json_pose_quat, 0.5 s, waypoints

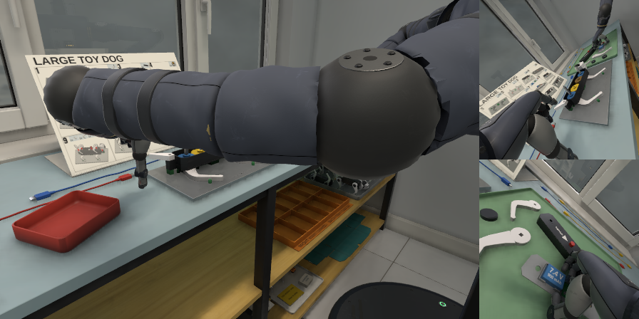R 383 -371 725, 0 0 -100, 90 -44 0, 28, tips 16 17 107, 16 77 107, 6 43 74, -10 40 66, -21 39 59. L 644 219 817, 9 -36 -93, -22 90 -37, 71, tips 16 12 123, 16 -104 124, 6 -43 74, -10 -40 66, -21 -39 59. Base. Camera 337 670 1024, 27 -89 -37, -96 -29 2
{"right": {"position": [0.383, -0.371, 0.725], "rotation": [0.001, -0.847, -0.531, 0.002], "gripper": 0.028, "thumb": [0.016, 0.017, 0.107], "index": [0.016, 0.077, 0.107], "middle": [0.006, 0.043, 0.074], "ring": [-0.010, 0.040, 0.066], "little": [-0.021, 0.039, 0.059]}, "left": {"position": [0.644, 0.219, 0.817], "rotation": [0.023, -0.119, 0.975, -0.188], "gripper": 0.071, "thumb": [0.016, 0.012, 0.123], "index": [0.016, -0.104, 0.124], "middle": [0.006, -0.043, 0.074], "ring": [-0.010, -0.040, 0.066], "little": [-0.021, -0.039, 0.059]}, "base": [0.000, 0.000, 0.000]}

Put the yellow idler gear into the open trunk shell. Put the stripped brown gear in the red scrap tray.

{"right": {"position": [0.384, -0.375, 0.761], "gripper": 0.023, "thumb": [0.016, 0.022, 0.106], "index": [0.016, 0.073, 0.107]}, "left": {"position": [0.644, 0.215, 0.851], "rotation": [0.023, -0.123, 0.974, -0.186], "gripper": 0.045, "thumb": [0.015, -0.008, 0.118], "index": [0.015, -0.090, 0.125], "middle": [0.007, -0.043, 0.074], "ring": [-0.010, -0.040, 0.065]}, "base": [0.000, 0.000, -0.001]}
